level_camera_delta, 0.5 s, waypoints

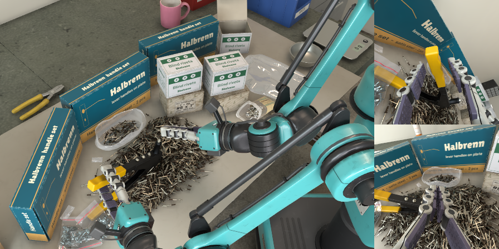R -18 748 649, -82 40 41, 56 39 73, 2. L -157 765 504, -50 13 86, 22 -94 27, 48. Camera 870, 3 74 67, 100 -4 0

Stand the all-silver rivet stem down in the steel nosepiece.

R500500500500500500498 L539499483500514500500
